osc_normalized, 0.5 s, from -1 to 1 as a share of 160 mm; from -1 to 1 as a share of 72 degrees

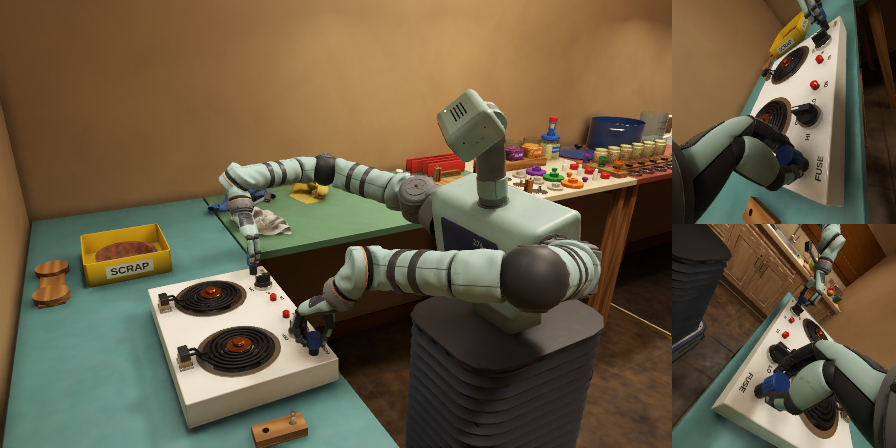R 532 -339 108, 0 1 -100, 15 99 1, 21, tips 13 22 104, 20 55 105, 6 56 105. L 533 34 93, 1 0 -100, -74 67 -1, 19, tips 15 -23 104, 20 -56 106, 5 -55 105. Base. Camera 872 780 663, -42 -82 -37, -89 45 1

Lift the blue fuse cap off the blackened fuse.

[0.002, 0.002, -0.001, 0.000, 0.000, 0.000, 0.86, 0.002, 0.008, -0.004, 0.000, 0.000, 0.000, 0.000, 0.000, 0.000, 0.004, 0.001, -0.003, -0.001, -0.005, -0.315, 0.93, -0.008, -0.002, -0.001, 0.000, 0.000, 0.000, 0.000, 0.000, 0.000, 0.000, 0.000, 0.000]
